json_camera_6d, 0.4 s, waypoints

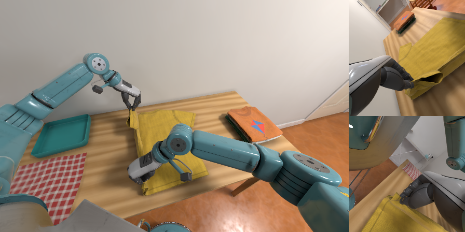R -112 218 425, -17 72 67, -95 6 -30, 0, tips 15 39 125, 22 51 126, 4 44 123. L -196 -38 578, -16 73 66, -93 11 -35, 0, tips 15 -39 126, 22 -50 126, 4 -49 124. Base. Head 20 46. Camera 527, 0 -70 -72
{"right": {"position": [-0.112, 0.218, 0.425], "rotation": [0.260, 0.691, -0.674, -0.951, 0.063, -0.302], "gripper": 0.000, "thumb": [0.015, 0.039, 0.125], "index": [0.022, 0.051, 0.126], "middle": [0.004, 0.044, 0.123]}, "left": {"position": [-0.196, -0.038, 0.578], "rotation": [0.326, 0.676, -0.661, -0.931, 0.107, -0.349], "gripper": 0.000, "thumb": [0.015, -0.039, 0.126], "index": [0.022, -0.050, 0.126], "middle": [0.004, -0.049, 0.124]}, "base": [0.000, 0.000, 0.000], "head": [0.350, 0.799]}

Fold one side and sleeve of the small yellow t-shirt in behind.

{"right": {"position": [-0.104, 0.221, 0.431], "rotation": [0.262, 0.691, -0.674, -0.939, 0.020, -0.344], "gripper": 0.000, "thumb": [0.020, 0.077, 0.104], "index": [0.018, 0.024, 0.111], "middle": [0.005, 0.034, 0.118]}, "left": {"position": [-0.176, -0.031, 0.592], "rotation": [0.326, 0.677, -0.660, -0.930, 0.103, -0.354], "gripper": 0.000, "thumb": [0.021, -0.082, 0.102], "index": [0.018, -0.023, 0.111], "middle": [0.005, -0.038, 0.118]}, "base": [0.000, 0.000, 0.000], "head": [0.344, 0.800]}
